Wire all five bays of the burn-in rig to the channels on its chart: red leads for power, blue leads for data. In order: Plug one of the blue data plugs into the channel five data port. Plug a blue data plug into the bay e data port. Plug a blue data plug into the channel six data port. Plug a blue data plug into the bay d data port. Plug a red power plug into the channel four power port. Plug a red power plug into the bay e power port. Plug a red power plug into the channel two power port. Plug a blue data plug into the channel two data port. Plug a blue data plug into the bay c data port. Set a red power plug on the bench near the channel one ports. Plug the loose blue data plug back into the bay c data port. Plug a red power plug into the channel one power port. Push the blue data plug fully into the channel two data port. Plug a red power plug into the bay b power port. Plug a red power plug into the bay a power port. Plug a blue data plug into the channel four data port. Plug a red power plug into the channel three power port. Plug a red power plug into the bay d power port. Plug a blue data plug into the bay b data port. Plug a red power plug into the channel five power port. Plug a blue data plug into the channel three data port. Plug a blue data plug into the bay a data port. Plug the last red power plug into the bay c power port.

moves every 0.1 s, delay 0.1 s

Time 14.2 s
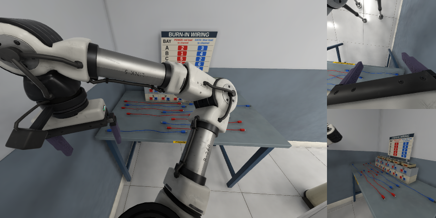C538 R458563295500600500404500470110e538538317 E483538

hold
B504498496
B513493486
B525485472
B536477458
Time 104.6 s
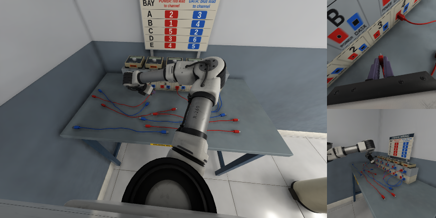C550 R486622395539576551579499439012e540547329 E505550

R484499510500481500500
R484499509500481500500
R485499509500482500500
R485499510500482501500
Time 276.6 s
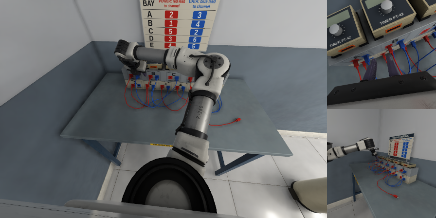C550 R474595405517583553596499470028e540544329 E505550

R551504479501509500500e539506479
R551504478500508499500
R551505478500508499500
R551506479500507500500
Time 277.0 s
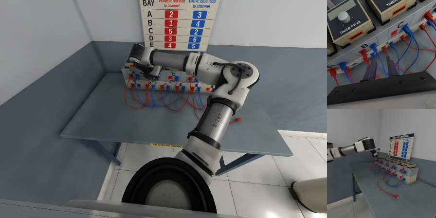C550 R494596395524582552591500458028e556546320 E505550

R551507479500507500500
R550507479500507499500
R550507479500506499500
R550507479500506499500
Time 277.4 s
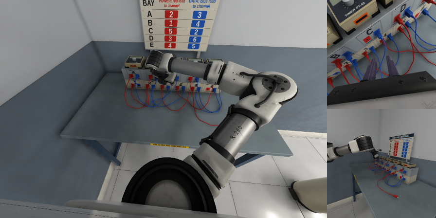C550 R516599386529582550586500450028e570546307 E505550

R550507479501506500500
R550507479501506500500
R550508479500506499500
R550508478500506499500
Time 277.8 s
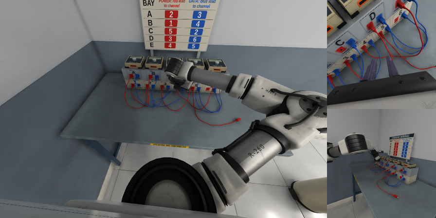C550 R536602378534581548582500443028e582548290 E505550

R550508478500506499500
R550508479500506500500
R550509479500506500500
R550509479501506499500
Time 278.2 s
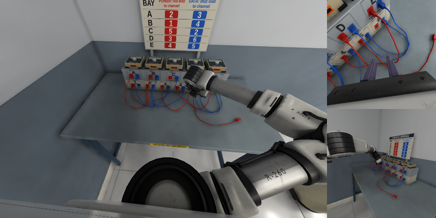C550 R557605369538581545577500436028e589551273 E505550

R550509479501506499500
R550509479500507499500
R550510479500507499500
R550510479501507499500
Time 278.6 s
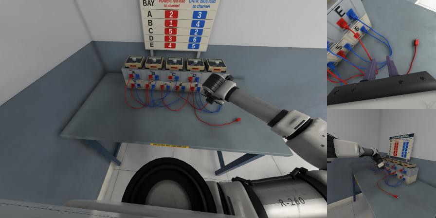C550 R578609360543580542570500429028e593554256 E505550

R550511479501508499500
R550512479501509499500
R548516480501512499500e500506479
R545520480501514499500
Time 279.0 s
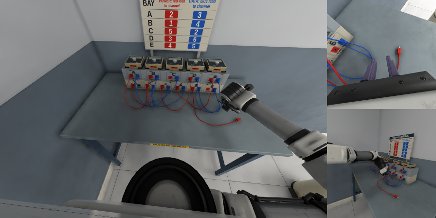C550 R599614351549579538561500421028e593559243 E505550

R538522484500515498500
R529523488500514498500
R518521493501510499500
R509515496501506499500
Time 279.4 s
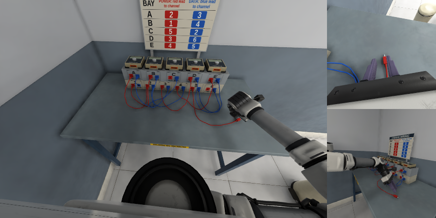C550 R613624345557578528544500410028e594563240 E505550

R503508498
R500504499499501500500
hold
R500500500500500500500
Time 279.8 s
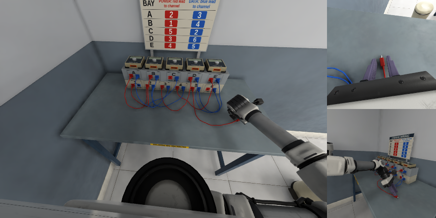C550 R615627344558577526541499409028e594566241 E505550

hold
hold
R500505500
R499511500500501500500
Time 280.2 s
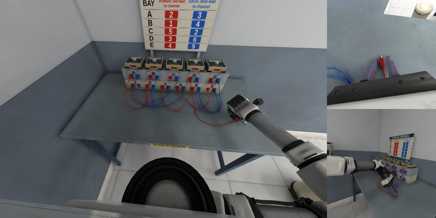C550 R615627344558577526541500409028e594566241 E505550

R499513500
R500511500
R500508500
R500505500
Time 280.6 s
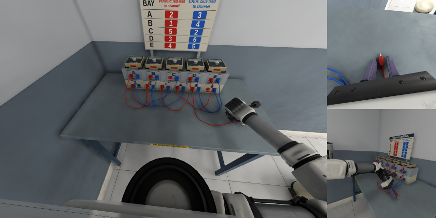C550 R615632344558577525540500408028e594568242 E505550

hold
hold
R500501500500500500472
hold
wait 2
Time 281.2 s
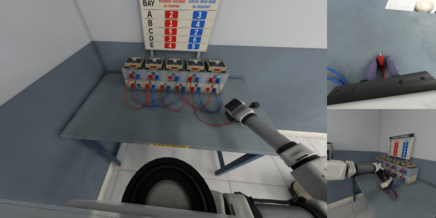C550 R615633344558577526540500408028e595569242 E505550

hold
hold
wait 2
R499491500500499500500
R497479501500497500500
